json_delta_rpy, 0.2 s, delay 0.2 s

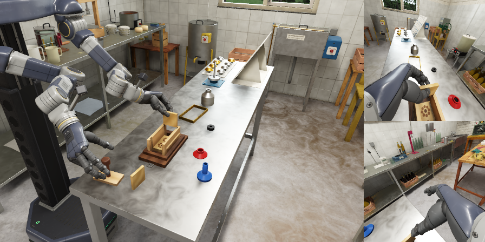R 628 -266 187, 61 35 -71, 50 -87 0, 96, tips 15 -11 123, 24 105 125, 6 106 125, -10 40 66, -22 39 59. L 625 120 144, 70 3 -71, 4 -100 0, 5, tips 15 -34 124, 24 -54 125, 6 -55 125, -10 -43 55, -22 -42 51. Base. Camera 1055 -689 669, -35 77 -53, 91 42 1

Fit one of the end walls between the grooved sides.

{"left": {"position": {"x": -0.3, "y": -0.1, "z": -3.1}, "grip": 0.00}}
